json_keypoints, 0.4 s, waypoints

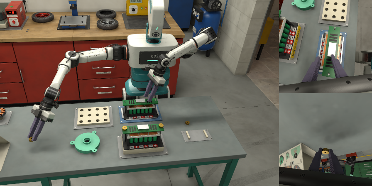R 569 -736 73, 47 -45 -76, 69 72 0, 25. L 364 -72 145, 9 -32 -94, -96 -29 1, 40. Base. Camera 1621 -345 1094, -80 14 -58, 14 99 4
{"right": {"points": [513.2, -682.7, 164.7, 554.0, -752.3, 73.1, 584.8, -720.2, 73.2]}, "left": {"points": [353.7, -33.2, 258.5, 335.3, -80.5, 145.7, 393.0, -63.2, 145.1]}, "base": [0.0, 0.0, 0.000]}

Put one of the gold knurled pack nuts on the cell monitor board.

{"right": {"points": [479.2, -591.8, 182.3, 520.0, -659.3, 90.3, 545.1, -635.6, 90.5]}, "left": {"points": [386.4, 34.2, 250.7, 384.4, -8.0, 134.4, 427.8, 33.9, 134.1]}}
